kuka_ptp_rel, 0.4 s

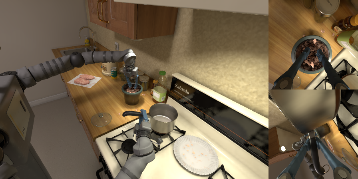R joints 41 40 -35 91 -75 46 -145, 660 -107 151, 45 89 -7, -29 8 -95, 11. L joints 99 18 -94 47 -125 106 37, 744 206 136, 18 7 -98, 65 -76 6, 28. Camera 355 -624 704, 36 75 -55, 91 -42 2

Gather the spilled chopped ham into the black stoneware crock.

R: GRIP(0.3)
L: PTP_REL {A1 1.73, A2 -0.82, A3 -0.52, A4 -1.74, A5 0.45, A6 1.68, A7 -1.89}
